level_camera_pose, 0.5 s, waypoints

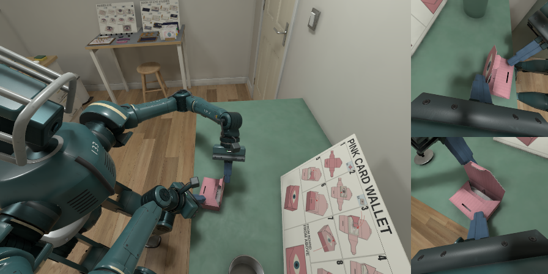R -50 632 336, 51 76 40, 62 0 -79, 0. L 44 609 401, -9 81 -58, -99 -1 13, 0. Base. Camera 680, -4 70 71, 100 6 0
R487658334551576540562500421000 L511652350491581442401499513000 B500500500

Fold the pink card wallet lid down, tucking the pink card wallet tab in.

R487660334550577540562500421000 L506654344487595471401488506000
